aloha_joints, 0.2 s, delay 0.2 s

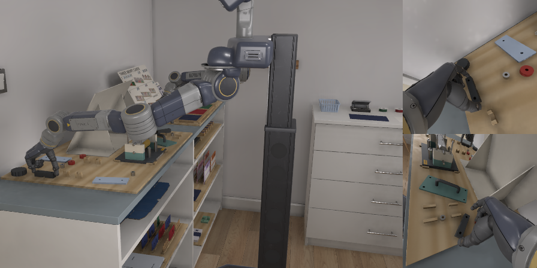R joints 77 78 -94 74 116 -69 -58, 461 -374 63, -13 11 -98, 65 76 0, 59, tips 15 -4 124, 15 97 125, 6 44 74, -10 40 66, -21 39 60. L joints 37 72 -82 43 80 -45 3, 703 293 31, -1 -17 -98, -100 4 0, 53, tips 15 0 124, 15 -92 126, 7 -44 74, -10 -40 66, -22 -39 59. Torso joints 590. Base. Camera -134 1541 569, 20 -94 -27, -98 -21 1
[0.652, 1.260, -1.423, 0.758, 1.399, -0.792, 0.048, 0.55, 0.015, 0.000, 0.124, 0.015, -0.092, 0.126, 0.007, -0.044, 0.074, -0.010, -0.040, 0.066, -0.022, -0.039, 0.059, 1.352, 1.356, -1.637, 1.294, 2.024, -1.205, -1.012, 0.62, 0.015, -0.004, 0.124, 0.015, 0.097, 0.125, 0.006, 0.044, 0.074, -0.010, 0.040, 0.066, -0.021, 0.039, 0.060, 0.590, 0.000, 0.000, 0.000]

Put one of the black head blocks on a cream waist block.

[0.653, 1.254, -1.424, 0.758, 1.394, -0.786, 0.048, 0.35, 0.016, -0.022, 0.124, 0.017, -0.070, 0.125, 0.007, -0.043, 0.072, -0.010, -0.040, 0.064, -0.021, -0.039, 0.057, 1.352, 1.356, -1.637, 1.294, 2.024, -1.205, -1.012, 0.62, 0.015, -0.004, 0.124, 0.015, 0.097, 0.125, 0.006, 0.044, 0.074, -0.010, 0.040, 0.065, -0.021, 0.039, 0.059, 0.590, 0.000, 0.000, 0.000]
